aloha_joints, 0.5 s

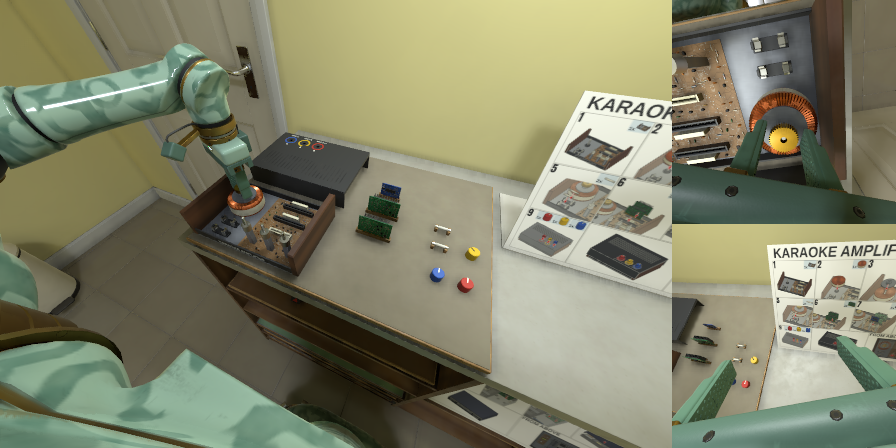R joints 95 61 -30 124 -138 127 -9, 478 -275 1179, 66 24 -71, 34 -94 0, 110. L joints 106 75 -89 112 -125 114 156, 456 383 929, 0 0 -100, 39 92 0, 38. Torso joints 233. Base. Head 24 49. Camera 183 32 1263, 59 27 -76, 41 -91 0
[1.851, 1.302, -1.553, 1.951, -2.186, 1.996, 2.731, 0.34, 1.664, 1.062, -0.532, 2.156, -2.406, 2.224, -0.152, 1.00, 0.233, 0.000, 0.000, 0.000, 0.420, 0.862]

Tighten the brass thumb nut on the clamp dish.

[1.874, 1.302, -1.584, 1.953, -2.175, 1.983, 2.520, 0.22, 1.661, 1.063, -0.530, 2.157, -2.405, 2.222, -0.151, 1.00, 0.234, 0.000, 0.000, 0.000, 0.420, 0.861]
